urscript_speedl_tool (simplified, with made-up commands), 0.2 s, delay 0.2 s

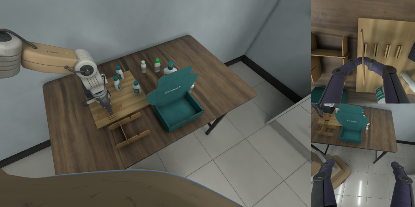R 433 317 104, -33 73 60, 85 -6 53, 126, tips 0 -74 146, 0 74 147. L -237 634 366, 0 100 0, -59 0 81, 0, tips 0 7 145, 0 -6 145. Base. Head 12 57. Camera 731, 0 84 54, 100 0 0

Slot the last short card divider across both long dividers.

right: speedl(in_tool([0.000, 0.000, 0.000, 0.00, 0.00, 0.00]), a=5)
right: rq_move(0)
right: set_thumb([0.000, 0.000, 0.000])
right: set_index([0.000, 0.000, 0.000])
left: speedl(in_tool([-0.005, -0.064, -0.063, -0.02, -0.01, -0.68]), a=5)
left: rq_move(254)
left: set_thumb([0.000, 0.000, 0.000])
left: set_index([0.000, 0.000, 0.000])
set_base([0.000, 0.000, 0.00])
set_head([0.00, 0.00])
